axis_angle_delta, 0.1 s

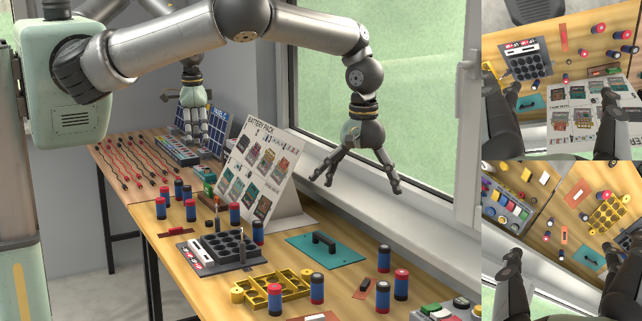R 594 -425 308, -1 1 -100, -69 72 1, 126, tips 0 -76 145, 23 102 129, 0 74 147, -23 102 129. L 418 170 308, 0 0 -100, 26 97 0, 126, tips 0 76 145, 23 -101 130, 0 -74 147, -23 -101 130. Base. Camera -105 -1480 754, 36 89 -29, 92 -38 -4

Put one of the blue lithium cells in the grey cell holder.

right position: 0.0 0.0 0.1; thumb: 0.0 0.0 0.0; index: 0.0 0.0 0.0; ring: 0.0 0.0 0.0
left position: 0.0 0.0 0.0; rotation: -0.23 -0.94 -0.26 0.1; thumb: 0.0 0.0 0.0; index: 0.0 -0.2 -0.2; ring: 0.0 -0.2 -0.2
base: 4.2 0.0 -0.1
